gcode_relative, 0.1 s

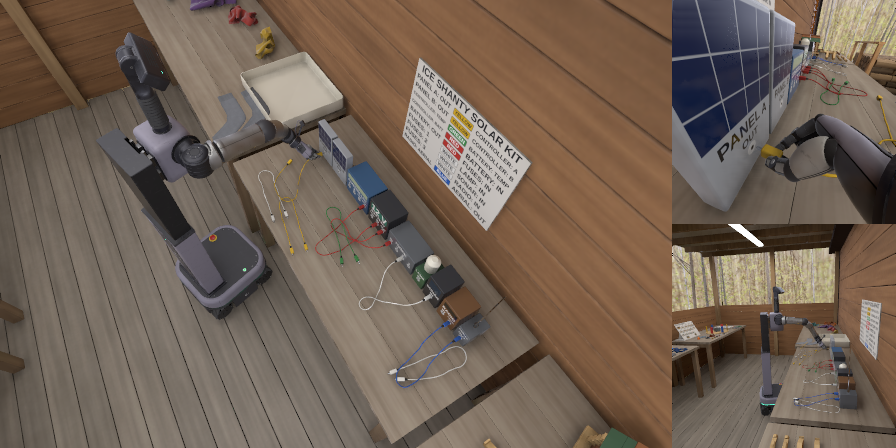R 606 -220 850, 64 -24 -73, -35 -93 0, 3, tips 14 28 104, 13 49 105, 6 38 53, -8 36 47. Base. Camera -269 -1168 2340, 38 35 -86, 70 -72 1

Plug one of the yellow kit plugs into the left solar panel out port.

G91 G1 X2.6 Y-0.6 Z-0.1 A0.0 B0.0 C0.0 S0.0
